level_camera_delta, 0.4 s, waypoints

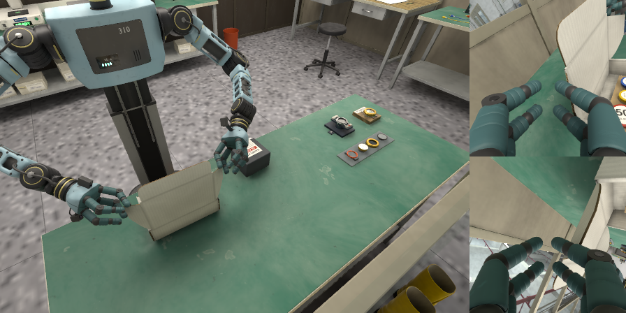R -299 551 355, 91 31 -27, 13 40 91, 10, tips 19 -14 130, 19 12 130, -19 14 130, -19 -13 130. L -25 551 512, -23 31 -92, -85 40 34, 16, tips 19 16 131, 19 -16 131, -19 -15 131, -19 15 131. Base. Camera 752, -1 70 71, 100 1 0

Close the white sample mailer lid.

R505500521500500500500t500500501i500503502m500500501r500499501 L478500507500500500484t500491497i500512494m500512494r500489495 B500500500
